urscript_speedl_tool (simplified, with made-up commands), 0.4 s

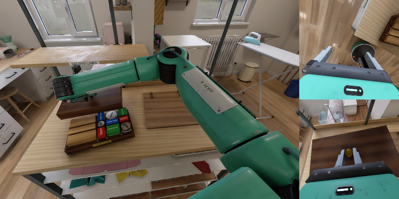R -304 379 510, -9 66 75, 98 -8 18, 25. L -578 273 168, 0 100 0, 92 0 38, 110. Base. Head -23 39. Camera 540, 0 63 77, 100 0 0

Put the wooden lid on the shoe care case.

right: speedl(in_tool([-0.154, 0.065, -0.145, 0.28, -0.23, -0.06]), a=5)
right: rq_move(217)
left: speedl(in_tool([0.000, 0.000, 0.000, 0.00, 0.00, 0.00]), a=5)
left: rq_move(0)
set_base([0.000, 0.000, 0.000])
set_head([0.00, 0.00])
